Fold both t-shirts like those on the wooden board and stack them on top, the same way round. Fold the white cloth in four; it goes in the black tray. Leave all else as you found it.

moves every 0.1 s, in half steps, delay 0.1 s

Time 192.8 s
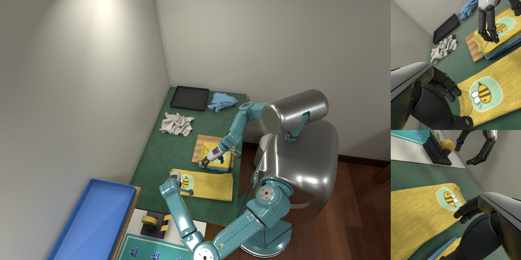C551 R511773399500600500403500476084t515497625i521596625m504596625e566741469 L463761363500600500508500400039t515480624i521426625m504426626e498720278

R497510500500516500500t500496500i500504500m500504500
R499512499500516500500
R500512497500514500500t501497499i500504500m500505500
R499514499500514500500
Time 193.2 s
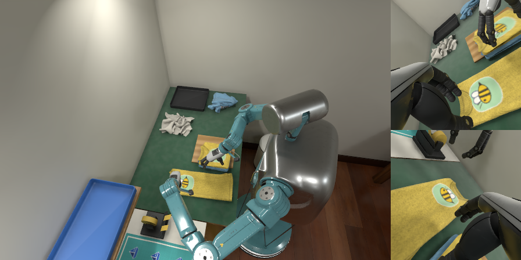C551 R510775399500600500401500487093t515493624i521601625m504600625e565743467 L463761363500600500508500400039t515480624i521426625m504426626e498720278

R497516497500514500500t500497499i500503499m500504500
R497518497500514500500
R499524499501514501500t500497500m500502500
R497532500501514501500
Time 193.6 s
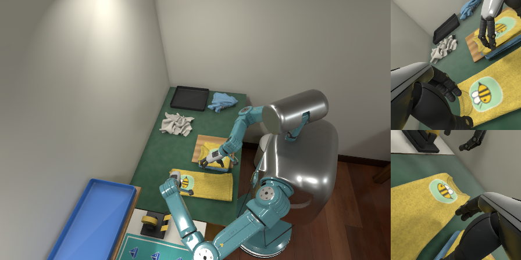C551 R510778398500600500400500497096t515490623i521604625m504604625e566746464 L463761363500600500508500400039t515480624i521426625m504426626e498720278

R496538499500512500500t500499500i500501500m500501500
R497540497500510500500
R499538499500508500500
R500534500
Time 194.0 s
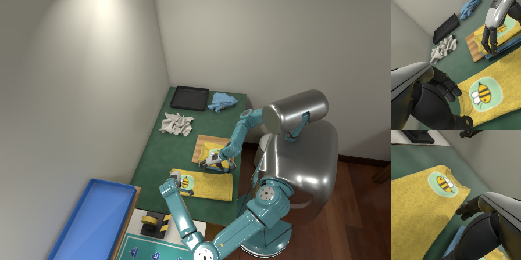C551 R509785398500600500400500506096t515488623i522606624m504606625e567749461 L463761363500600500508500400039t515480624i521426625m504426626e498720278

R501528501e506504503
R501522501
R500512500
hold
